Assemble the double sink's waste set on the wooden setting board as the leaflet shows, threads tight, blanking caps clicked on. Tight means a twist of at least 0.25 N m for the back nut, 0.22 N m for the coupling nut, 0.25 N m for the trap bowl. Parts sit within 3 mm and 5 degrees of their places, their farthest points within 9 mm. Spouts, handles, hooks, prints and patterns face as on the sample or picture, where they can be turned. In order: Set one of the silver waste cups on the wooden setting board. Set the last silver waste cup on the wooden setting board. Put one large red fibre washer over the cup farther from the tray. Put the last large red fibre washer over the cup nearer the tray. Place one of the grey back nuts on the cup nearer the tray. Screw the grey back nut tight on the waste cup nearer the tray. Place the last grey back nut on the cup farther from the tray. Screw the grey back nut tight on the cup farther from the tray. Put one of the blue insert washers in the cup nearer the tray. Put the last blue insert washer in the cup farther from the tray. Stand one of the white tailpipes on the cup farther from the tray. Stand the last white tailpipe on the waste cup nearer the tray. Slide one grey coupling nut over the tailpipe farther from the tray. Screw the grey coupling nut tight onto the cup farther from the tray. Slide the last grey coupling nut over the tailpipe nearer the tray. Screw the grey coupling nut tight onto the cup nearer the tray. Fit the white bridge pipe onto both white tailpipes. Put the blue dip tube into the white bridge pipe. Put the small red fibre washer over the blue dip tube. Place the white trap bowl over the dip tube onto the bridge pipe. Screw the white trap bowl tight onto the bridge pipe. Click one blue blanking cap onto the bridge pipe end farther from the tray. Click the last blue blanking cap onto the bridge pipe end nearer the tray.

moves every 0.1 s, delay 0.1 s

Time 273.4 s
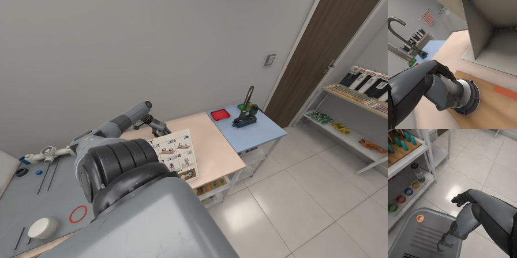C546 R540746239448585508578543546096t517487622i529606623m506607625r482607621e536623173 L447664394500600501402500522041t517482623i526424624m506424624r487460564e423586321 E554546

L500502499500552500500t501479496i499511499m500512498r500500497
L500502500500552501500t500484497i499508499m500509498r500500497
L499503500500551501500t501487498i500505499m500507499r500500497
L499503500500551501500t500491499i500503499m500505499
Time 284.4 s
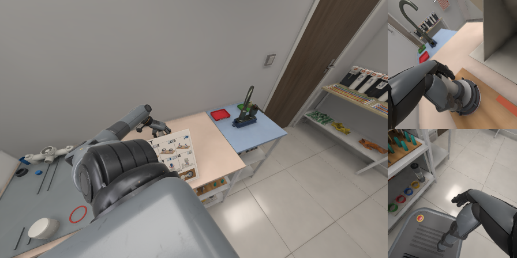C546 R540746239448585509578543546096t517487622i529606623m506607625r482607621e536623173 L447664394499600499406499466057t516490624i527417625m506417625r487460566e416590306 E554546

hold
hold
hold
hold
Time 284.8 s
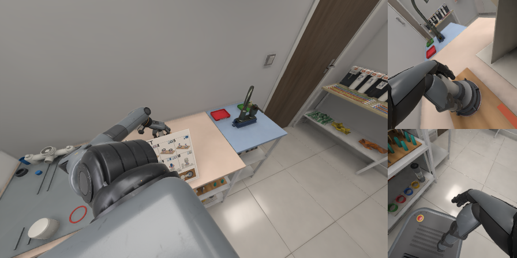C546 R540746239448585508578543546096t517487622i529606623m506607625r482607621e536623172 L447664394500600500407500462057t516490624i527417625m506417625r487460566e415591304 E554546

Lt500496500i500504500m500504500
L500500499500501500500t500495500i500505500m500505500
L500501500500502500500m500505500
L500501500500504500500t500496500i500505500m500505500
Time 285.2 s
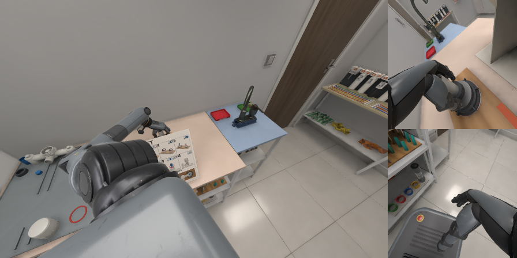C546 R540746239448585508578543546096t517487622i529606623m506607625r482607621e536623173 L447664394500600500407500463049t516487624i526421625m506421625r487460566e416591304 E554546

L500501500500511501500t501494499i500503499m500503499
L500501500500527501500t502479496i499509498m500509497r500500498
L500501500500542500500t503467491i499514497m500514495r500500497
L500502500500547500500t502471493m500513496
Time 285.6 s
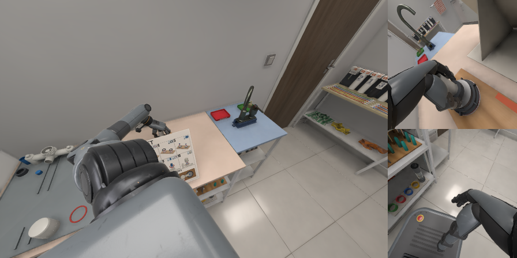C546 R540746239448585509578543546096t517487622i529606623m506607625r482607621e536623173 L447665394500600500400500500042t517482623i526424624m506424624r487460565e421590314 E554546

L500502500500548500500i499515498m500515496r500500497
L500502499500549500500t501475494i499513498m500514497r500500497
L500503500500549501500t500478496i499511499m500511498
L499503500500549501500t500482497i499508499m500508499r500500497
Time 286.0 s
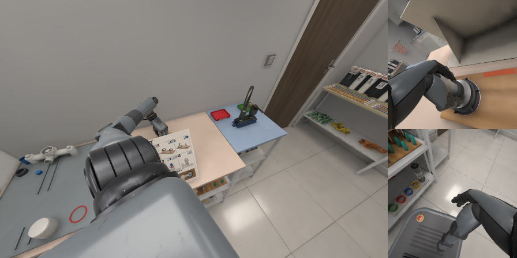C546 R540746239448585509578543546096t517487622i529606623m506607625r482607621e536623173 L447665394501600501425500566041t517483623i526425624m506425624r487460561e435587331 E554546

L499503500500549501500t500486498i500506499m500506499
L499503500500549501500t500490499i500504500m500505499r500499497
L499503501500543501500t500493499i500503499m500503499
L499503501500525501500i500503500r500499498
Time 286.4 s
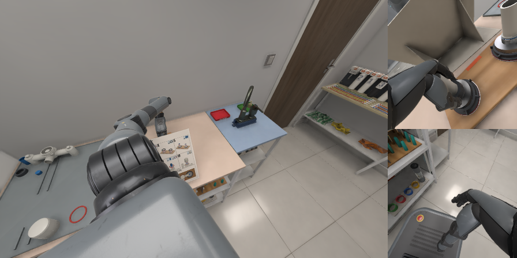C546 R540746239448585508578543546096t517487622i529606623m506607625r482607621e535623173 L446665394501600500485500599043t517484623i526424625m506424624r487459558e444586338 E554546

Lm500505499r500499499
L500502500500502500500t500488499i500506500m500507499r500499499
Lt500483498i499508499m500509499
Lm500508498
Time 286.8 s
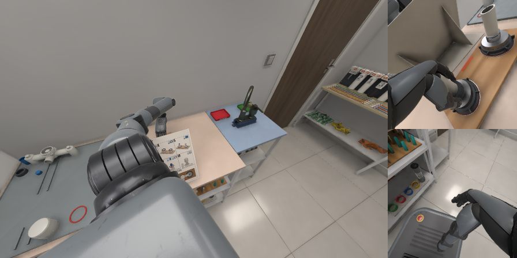C546 R540746239448585509578543546096t517487622i529606623m506607625r482607621e536623173 L447665394501600500493500600042t517483624i526425625m506424625r486458557e445586338 E554546

L500500500t500490499i500505500m500505499
L500500499500499501500t500498500i500501500m500501500
L500500499500496501500t500501500i500499500m500499500
L500500499500490501500t501502500i500498500m500498500
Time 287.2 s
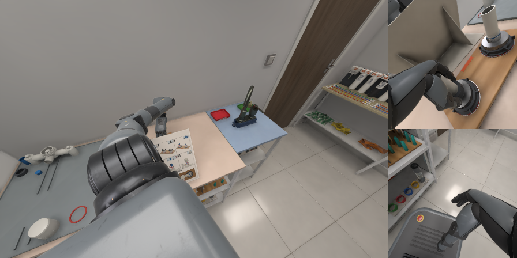C546 R540746239448585508578543546096t517487622i529606623m506607625r482607621e536623172 L446664394500600500490500600044t516485624i526424625m506423625r486458557e444586337 E554546

L500500499500482500500t501502500i500497500m500498500
L501500499500470500500t501502500i500497500m500497500
L500500500500461500500t500504500i501494500m500495500r500501503
L500500500500457500500r500501505
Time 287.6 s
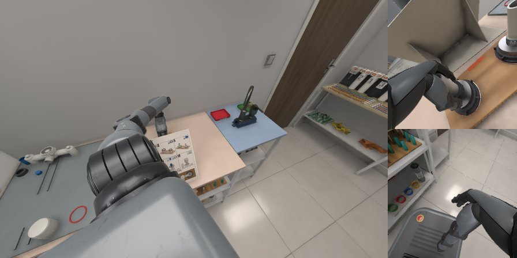C546 R540746239448585508578543546096t517487622i529606623m506607625r482607621e536623172 L447665393500600500451500587051t517488624i527420625m506420625r487458557e441586335 E554546

L500500500500456500500t500502500i500497500r500501505
L500499499500456499500r500501506
L501499500500456499500r500501505
L501499500500456500500r500501504e468505463
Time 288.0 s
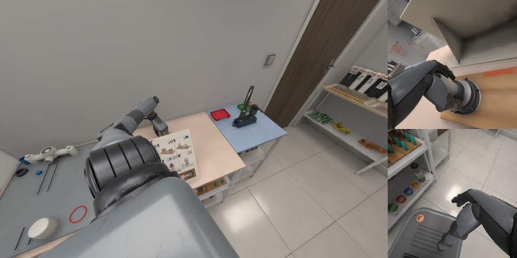C546 R540746239448585508578543546096t517487622i529606623m506607625r482607621e536623173 L447665394500600499408500538056t517490624i527417625m506417625r487459564e429589324 E554546

L501499500501462500500
L500499500501478499500
hold
hold
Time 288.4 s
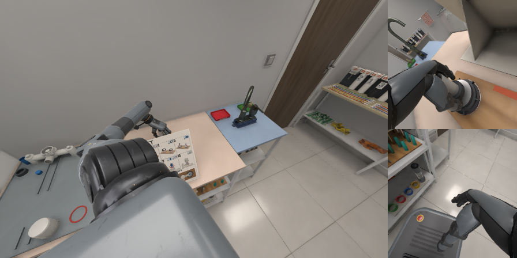C546 R540746239448585509578543546096t517487622i529606623m506607625r482607621e536623173 L447664394500600500400500503056t517490624i527417625m506417625r487460566e422590315 E554546

hold
hold
Lt500499500m500501500
L501500498t500495500i500504500m500505500
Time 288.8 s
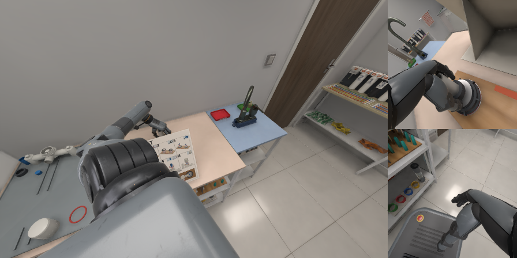C546 R540746239448585508578543546096t517487622i529606623m506607625r482607621e536623173 L447664394500600500400500503056t517490624i527417625m506417625r487460566e422590315 E554546

L502500498500502500500
L502501499500504500500t500495500i500505500m500505500
L501501500500505500500t500501500i500505500m500504500
L501501500500517500500t501493499i500503499m500503499
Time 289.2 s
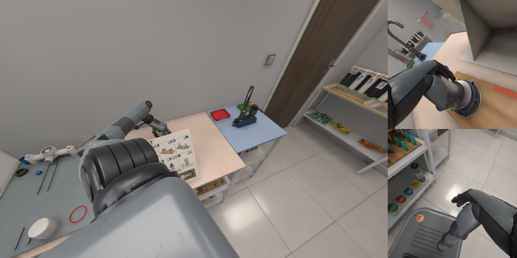C546 R540746239448585508578543546096t517487622i529606623m506607625r482607621e536623173 L448664393500600500400500508047t517487624i526423625m506423625r487460566e422590315 E554546

L500501500500534501500t501478496i499509498m500509497r500500498
L500500501500544501500t502466491i499514497m500514495r500500497
L501501501500547500500t502470493i499511498m500513496
L502501501500548500500t501472493i499512498m500514496r500500497
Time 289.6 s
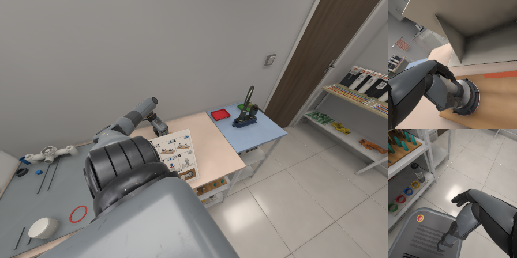C546 R540746239448585508578543546096t517487622i529606623m506607625r482607621e536623172 L447665393500600500421500561041t518483623i526426624m506425624r487460564e434588329 E554546

L502501500500548500500t500476495i499510499m500512498r500500497
L502501500500547500500t500480496i499508499m500510498
L502502501500546500500t499484498i500505500m500507499r500500497
L502502500500533500500t499488499i500503500m500505499
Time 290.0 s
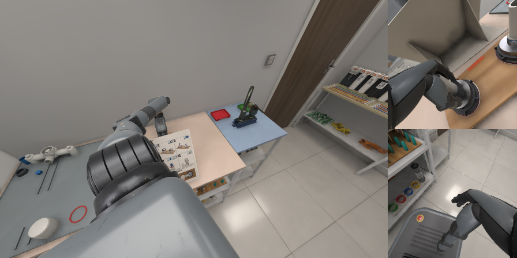C546 R540746239448585508578543546096t517487622i529606623m506607625r482607621e536623173 L447665393501600500479500598042t518484624i526426624m506425624r487460561e444586337 E554546

L502502500500515500500t498492499i500502500m500504499r500499497
L501502500t498494499i500501499m500503499
Lt498495500i500501500m500502500r500499499
L501500500i500501500m500503500r500499500
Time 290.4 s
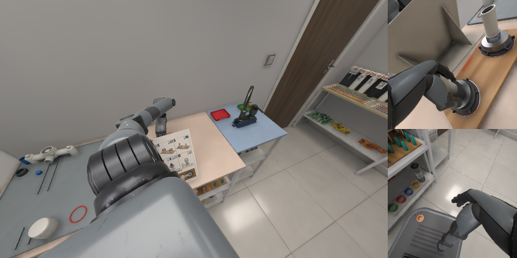C546 R540746239448585508578543546096t517487622i529606623m506607625r482607621e536623173 L447665394501600500492500600043t518485624i526425624m506424624r487459558e444586338 E554546

L501500500500499500500t499497500i500501500m500502500
L501500499500498501500t500500499i500501500m500501500r500501500
L502500499500494501500t500501500i500499500m500499500r500501500e496495501
L502500499500488500500t500501500i500498500m500498500
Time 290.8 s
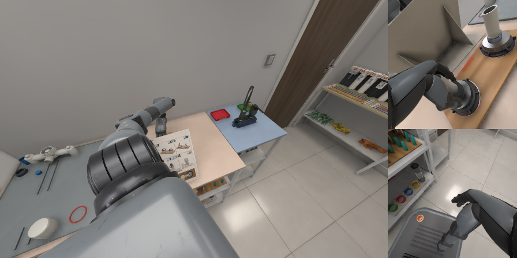C546 R540746239448585508578543546096t517487622i529606623m506607625r482607621e536623172 L447665393500600500488500599045t518486624i526425625m506424625r487459558e443585337 E554546

L501500500500475500500t500502500i500497500m500497500
L501500499500460500500t500503500i500496500m500496500
L501500499500452500500t500504500i501494500m500495500r500500504
L500499500500451499500t499502500r500501506
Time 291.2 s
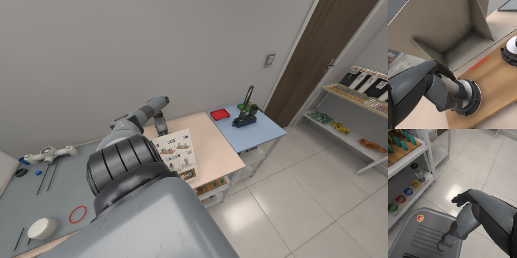C546 R539745239448585508578543546096t517487622i529606623m506607625r482607621e535623172 L447665393499600500440500580053t518489624i527420625m506420625r487459559e437585334 E554546

L500499500500450499500
L501499500500451499500r500500505
L501498500500465499500
L500498500501485499500
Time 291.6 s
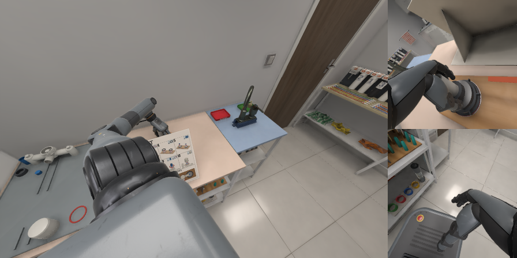C546 R540745239448585508578543546096t517487622i529606623m506607625r482607621e536623173 L448664394500600499404500527056t517490624i527417625m506418625r487460565e425588322 E554546

Lt500499500r500500501
L501501501500500500500
hold
Li500501500m500501500
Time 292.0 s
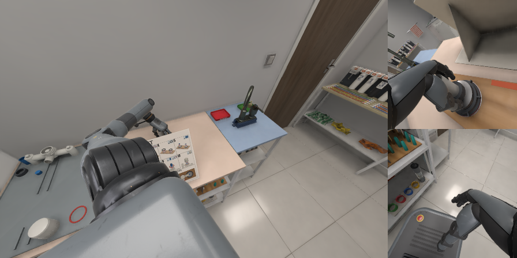C546 R540745239448585508578543546096t517487622i529606623m506607625r482607621e535623172 L448664393500600500403500524056t517490624i527417625m506418625r487460566e424588320 E554546

Lt500495500i500505500m500505500
L499499499500502500500
L500500500500504500500t499500500i500505500m500505500
L501501500500505500500t500499500i500501500m500501500
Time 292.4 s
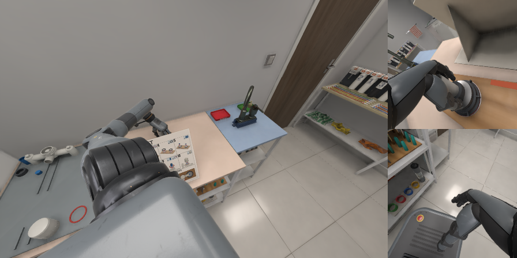C546 R540745239448585508578543546096t517487622i529606623m506607625r482607621e536623172 L448664393500600500404500526049t517487624i526422625m506422625r487460566e425588321 E554546

L500501499500517501500t501486498i500506499m500506498r500500499
L499501499500534501500t502469494i499513498m500513496r500500497
L500500500500544500500t504458487i498519496m500519494
L500500500500547500500t502468491i499513497m500514495r500500497
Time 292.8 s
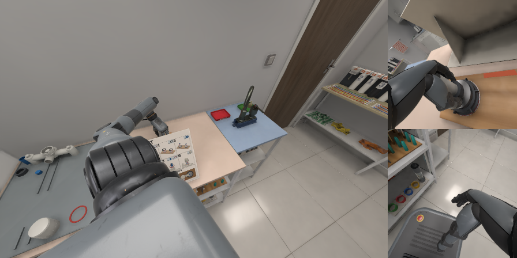C546 R540745239448585508578543546096t517487622i529606623m506607625r482607621e536623172 L447665393500600500423500564041t518483623i526426624m506425624r487460564e434586330 E554546

L500501500500548500500t501476494i499509498m500510497r500500497
L500501500500548500500t500482496i500506499m500508498r500500497
L500501500500548501500t500487498i500504500m500505499r500500497
L499502500500547501500t500491499i500502500m500503499r500500497
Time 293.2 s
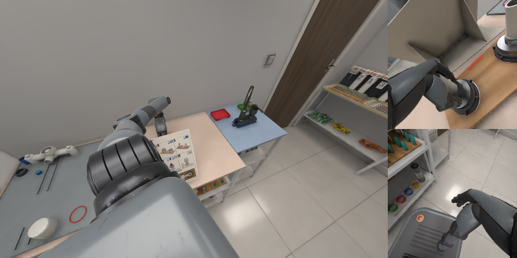C546 R540745239448585508578543546096t517487622i529606623m506607625r482607621e535623172 L446665394500600500483500599042t518483623i526425624m506425624r487460561e444585337 E554546

L500502500500533500500t499494500i500501500m500502500
L500502500500515500500t499495500r500499498
Lt499493499m500504499
Lt500489499i500503500m500505499r500499499
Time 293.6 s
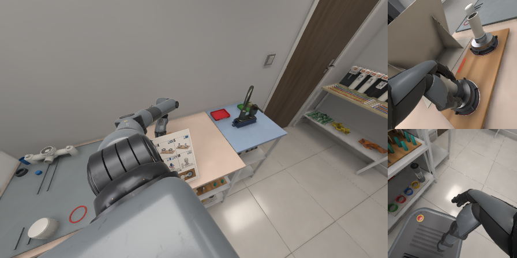C546 R540745239448585509578543546096t517487622i529606623m506607625r482607621e535623173 L446665394500600500513500599043t517484624i526425624m506424624r487459558e444585338 E554546

L500500500i500504500r500499499
L500500500500499500500t500495500i500502500m500502500
L500500499500498500500t500501500i500500499m500499500r500501500
L501500498500494500500t500502500i500499500r500501501e497495501
L501500499500488500500t500502500i500498500m500498500
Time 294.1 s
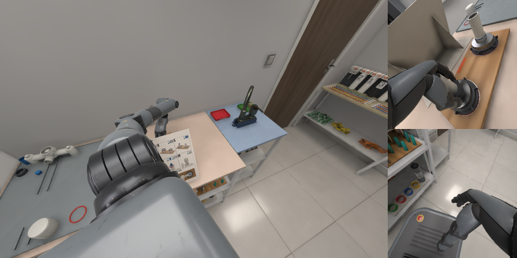C546 R540745239448585508578543546096t517487622i529606623m506607625r482607621e535623172 L446665394500600500510500599045t517485624i526424624m506423624r487459557e443584338 E554546

L500500500500474500500t500502500i500497500m500497500
L501500499500459500500t500504500i500496500m500496500
L501500499500450500500i500495500m500496500r500501504
L500499499500448500500t500502500r500501506e474498485
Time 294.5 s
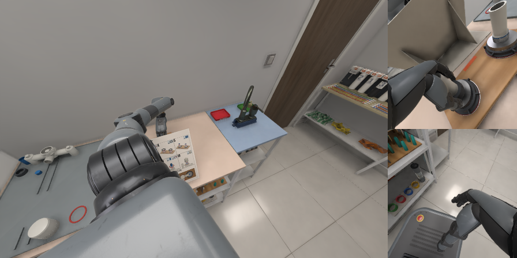C546 R539745239448585508578543546096t517487622i529606623m506607625r482607621e535623172 L447665393500600500465500594052t517488624i527420624m506420624r487459558e440585336 E554546

L500499499500448499500
L501498499500448499500m500499500r500500505
L502499499500448499500e461507460
L502499500500448500500
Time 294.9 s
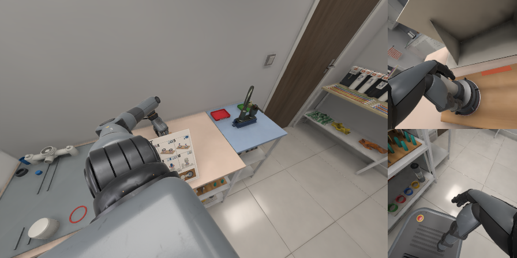C546 R540746239448585508578543546096t517487622i529606623m506607625r482607621e536623173 L447665393499600500409500542055t517490624i527418624m506418624r487460565e426586324 E554546

L501499500501448500500
L501498501501448499500
L501498500501463498500
L502499500501485499500
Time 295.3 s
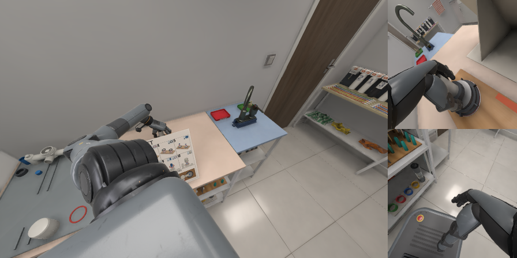C546 R540746239448585508578543546096t517487622i529606623m506607625r482607621e536623173 L448664394500600499405500468056t517490624i527418624m506417624r487460566e414586306 E554546

L502500500501497500500
L501501500
Lt500499499i500501500m500501500
L500500500500501500500t500495499i500505500m500505500
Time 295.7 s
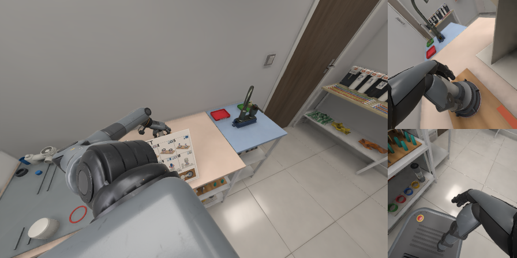C546 R540746239448585508578543546096t517487622i529606623m506607625r482607621e536623172 L448664393500600500408500462056t517490624i527418624m506417624r487460566e413586305 E554546

L500500500500502500500t500495500
L500500500500503500500t500500501i500505500m500505500
L501500500500505500500t500498500i500501500m500500501
L500501500500519501500t501485498i500505499m500505499r500499499
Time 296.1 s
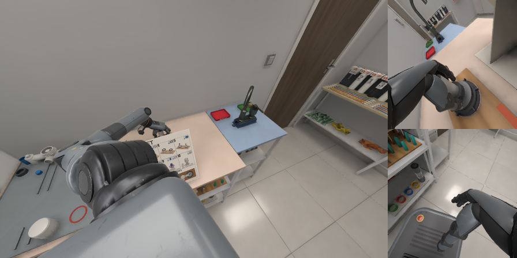C546 R540746239448585508578543546096t517487622i529606623m506607625r482607621e536623173 L448664394500600500406500465049t517488624i526423624m506423624r487460566e414587306 E554546

L499501499500538501500t502468493i499513498m500512496r500500497
L500500500500549500500t504455485i498521495m500520493
L501501500500552500500t502465490i499515497m500516495r500500497
L502501500500553500500t502473494i499510498m500512497r500500497
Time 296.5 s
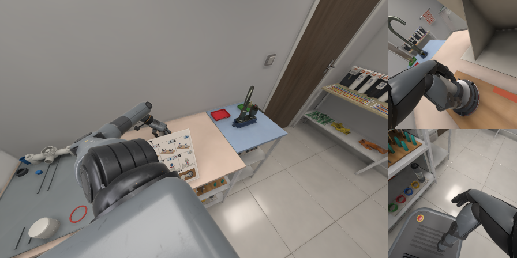C546 R540746239448585508578543546096t517487622i529606623m506607625r482607621e536623173 L447665393500600500402500520041t518482623i526426624m506424624r487460564e425586322 E554546

L502501500500553500500t501481496i500506499m500507498r500500497
L502501500500553500500t500488498i500502500m500503499r500500497
L502502500500552501500t499492499i500500501m500501500r500500497
L501502500500552501500t499495499i500498500m500499500
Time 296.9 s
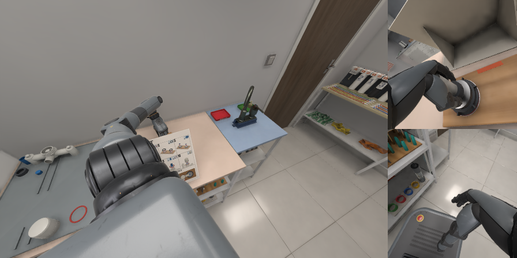C546 R540746239448585508578543546096t517487622i529606623m506607625r482607621e536623173 L447665393501600501444500583042t518484623i526426624m506424624r487460560e440585335 E554546

L501501500500552501500i501500500m500501500r500499498
L501501500500546500500t499491499i500502499m500503499
L501501499499527500500t499484498i500506499m500506499
L500501498t499480497i499509499m500508499r500499499
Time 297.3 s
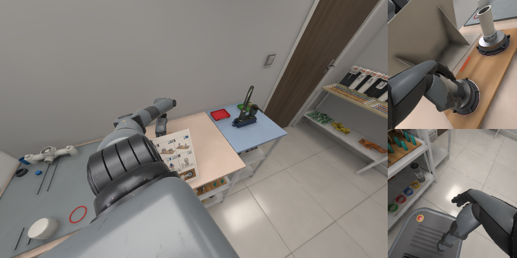C546 R540746239448585508578543546096t517487622i529606623m506607625r482607621e536623172 L446665393501600500509499600043t518484623i526424624m506423624r487459558e443585337 E554546

hold
Lt500478496i499511499m500511498r500499499
L500500500t500486498i500507499m500507499
L501500499500499500500t500497500i500501500m500501500
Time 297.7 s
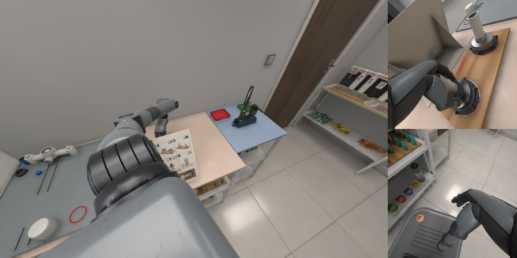C546 R540746239448585508578543546096t517487622i529606623m506607625r482607621e536623173 L446665393501600500512500599042t517483623i526426625m506424624r487458557e443585338 E554546

L501500499500496501500t500501500i500499500m500499500r500501501e499496501
L501500499500491501500t500501500i500498500m500498500e499494503
L501500500500481500500t501501500i500497500m500497500
L500500499500463500500t501502500i500497500m500497500
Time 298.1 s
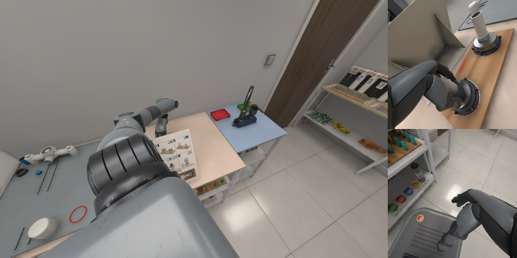C546 R540746239448585508578543546096t517487622i529606623m506607625r482607621e536623172 L447665393500600500502500600046t517486624i526424625m506423624r487459557e443583338 E554546

L500500499500449500500t501504500i501494500m500496500r500500502
L500500499500443499500t500504500m500496500r500501505
L501499499500442499500t499502500r500501505
L501498499500443499500r500501506
